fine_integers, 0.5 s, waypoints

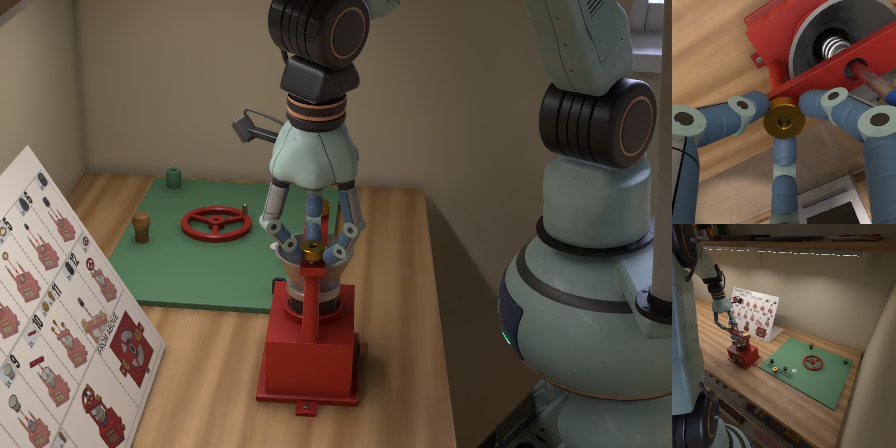R 341 314 202, 0 -9 -100, -86 -50 5, 26, tips 0 -20 147, 18 10 147, -19 12 147. Base. Camera 312 1267 692, 0 -90 -44, -100 -3 4
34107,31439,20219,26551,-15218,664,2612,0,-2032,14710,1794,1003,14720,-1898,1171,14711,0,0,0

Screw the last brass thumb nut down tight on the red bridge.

34127,31500,20110,15374,-26830,1185,892,0,-1056,14204,401,336,14016,-513,241,14053,-2,-3,0
